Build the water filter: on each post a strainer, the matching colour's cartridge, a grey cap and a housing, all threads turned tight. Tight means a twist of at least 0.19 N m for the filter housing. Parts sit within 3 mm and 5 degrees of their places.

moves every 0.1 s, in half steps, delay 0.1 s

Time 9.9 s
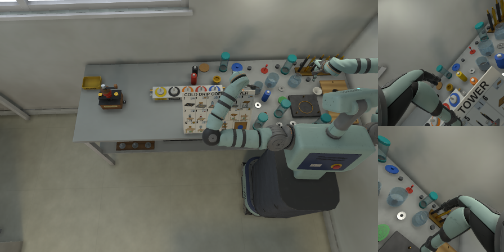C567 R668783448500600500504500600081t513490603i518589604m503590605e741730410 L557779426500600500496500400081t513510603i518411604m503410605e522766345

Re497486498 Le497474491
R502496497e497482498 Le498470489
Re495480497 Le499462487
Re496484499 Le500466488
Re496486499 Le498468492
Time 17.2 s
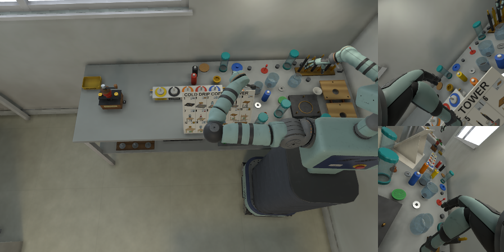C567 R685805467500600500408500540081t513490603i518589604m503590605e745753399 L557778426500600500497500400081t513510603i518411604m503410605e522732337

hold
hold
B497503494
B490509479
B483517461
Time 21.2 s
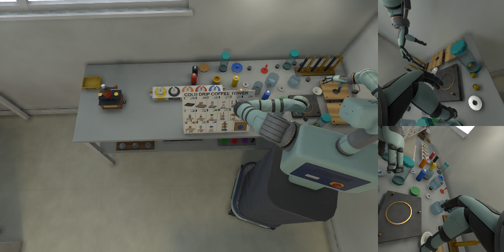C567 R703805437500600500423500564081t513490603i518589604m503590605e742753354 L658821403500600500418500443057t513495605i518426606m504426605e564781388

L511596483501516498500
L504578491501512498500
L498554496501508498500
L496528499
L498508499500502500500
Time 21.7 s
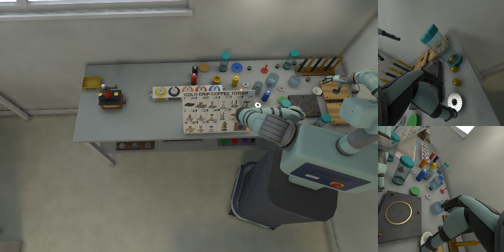C567 R703805437500600500423500564081t513490603i518589604m503590605e742753354 L660843399500600501412500453057t513495605i518426606m504426605e567786383

L498498499
hold
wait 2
L498496499
L498494499
hold
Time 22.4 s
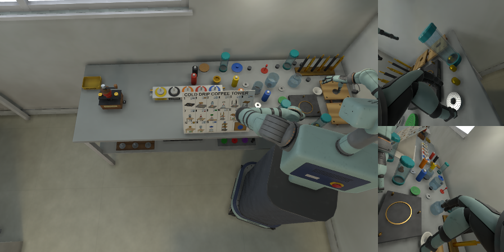C567 R703805437500600500423500564081t513490603i518589604m503590605e742753354 L660843399500600500412500453057t513495605i518426606m504426605e567786383

L499496497
hold
hold
L498518499
L497536498498500499500t500498500i500502500m500503500
L498538496t500499500i500501500m500501500
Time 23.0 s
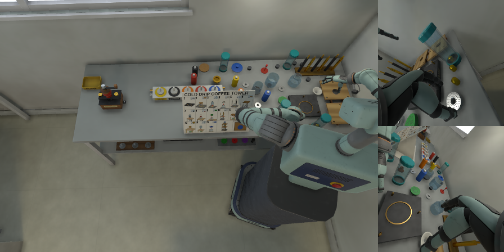C567 R703805437500600500423500564081t513490603i518589604m503590605e742753354 L660844399500600500412500453057t513495605i518426606m504426605e567787382

L499532497t500494500i500503500m500502500
L500520500t500497500i500504500m500504500
L498508499t500492500i500509500m500510500
L498502499t500489500i500511500m500512500
Li500510500m500511500
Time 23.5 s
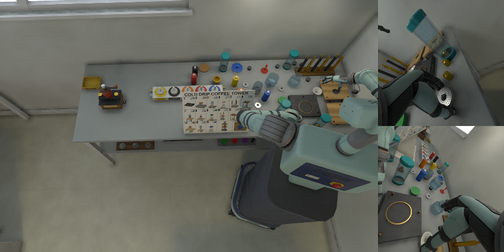C567 R703805437500600500423500564081t513490603i518589604m503590605e742753354 L660852399500600500412500453048t513491605i518431606m504431605e568789380

Lm500505500
Lt500498499i500502499m500500499
Lt500492499i500504499m500502499
L498500499t501486497i500508498m500504498
L498486499m500504499
L498468499t501484497i500510498m500507499
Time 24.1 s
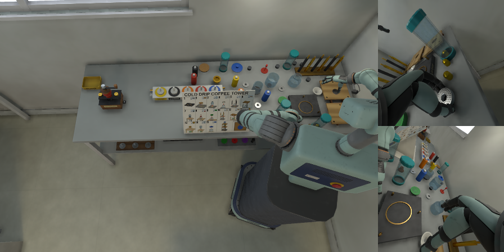C567 R703805437500600500423500564081t513490603i518589604m503590605e741753354 L660852399500600499412500453035t513487605i518440605m503439605e568788380

L498444499500498500500t500490499i499507499m500506500
L497426501500496500500m500506499e489482521
L493406503500496500500t500489498e484474528
L486388507500496500500t500486497i500508498e482468531
L476384518500494500500t501484497i500509498e477460535
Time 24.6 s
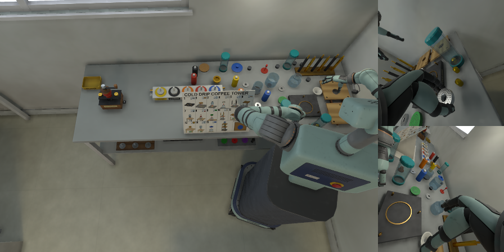C567 R703805437500600500423500564081t513490603i518589604m503590605e742753354 L659836400500600500413500451034t513487605i517441605m503440606e565785384

L465390525500494500500m501506498e470452538
L449402538500496500500
L434416550500496500500
L421440558500494500500
L411464566499494502500
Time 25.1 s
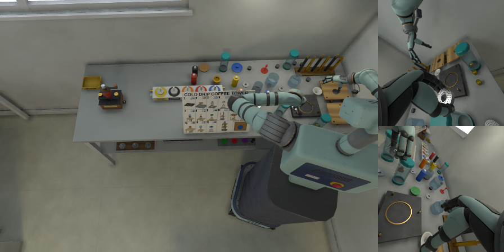C567 R703805437500600500423500564081t513490603i518589604m503590605e742753354 L648808409501600500415501447033t513486604i518441605m504440605e553770393

L406484570499496502500
L408494571502496501500
L408498571502494501500
L409498569500494500500
L415496564500494500500
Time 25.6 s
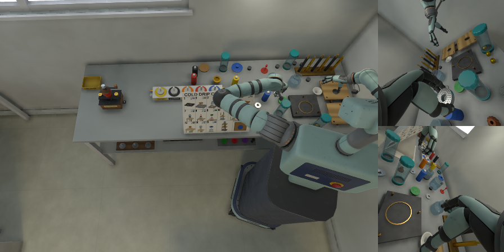C567 R703805437500600500423500564081t513490603i518589604m503590605e742753354 L625804427500600500417500444033t513486604i518441605m504440605e534755390

L424496558
L440498544502496501500
L459498530
L478496515
Lt500487498i499507498m500505498
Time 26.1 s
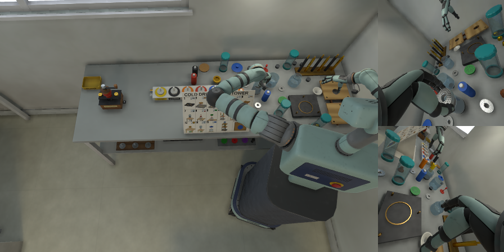C567 R703805437500600500423500564081t513490603i518589604m503590605e742753354 L604804443501600500420500440033t513486604i518441605m504440605e527747386

Lt500489499i500506499
hold
Li500506499
Lm500504499
hold
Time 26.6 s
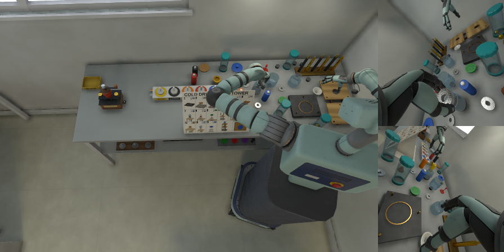C567 R703805437500600500423500564081t513490603i518589604m503590605e742753354 L602804444500600500420500440034t513487605i518441605m504440605e527746386

L502498497
hold
L502496497
hold
hold
B499502500
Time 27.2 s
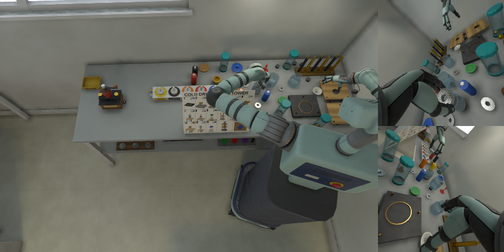C567 R703805437500600500423500564081t513490603i518589604m503590605e742753354 L603804444500600500420500440034t513487605i518441605m504440605e527746386

B497508500
B494517500
B491526500
B488534500
B485541500
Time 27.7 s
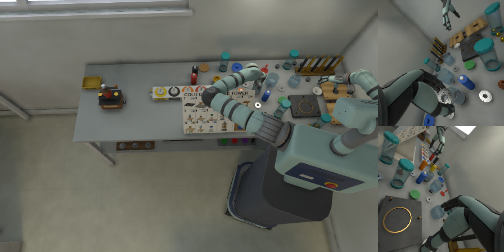C567 R694805437500600500423500564081t513490603i518589604m503590605e734753354 L594804444500600500420500440034t513487605i518441605m504440605e519746386

B483548500
B481553500
B480557500
B479561501
B478563501
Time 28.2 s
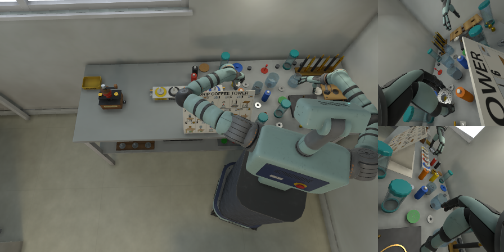C567 R667805437500600500423500564081t513490603i518589604m503590605e705753354 L567804443500600500420500440034t513487605i518441605m504440605e490746386

B478563500
B478562500
B478561500
B479557500
B481553500
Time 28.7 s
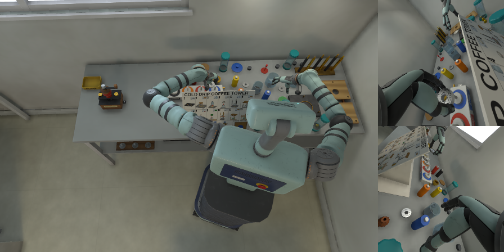C567 R625805436500600500423500564081t513490603i518589604m503590605e668753353 L525804443500600500420500440034t513487605i518441605m504440605e453746385

B483548500
B486541500
B488534500
B491526500
B494517500
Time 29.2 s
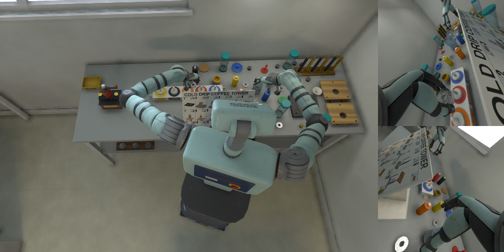C567 R602804436500600500423500564081t513490603i518589604m503590605e641753353 L502804442500600500420500440034t513487605i518441605m504440605e427747385

B497509500
Lt501488498
hold
hold
hold
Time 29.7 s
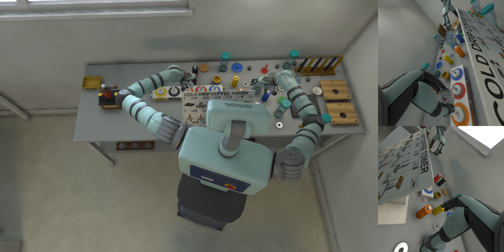C567 R598805436500600500423500564081t513490603i518589604m503590605e636753353 L498804442500600500420500440034t513486605i518441605m504440605e421747385

hold
L468498505500492500500
L438498514500484500500
L415500521500478500500
L398506524500474500500
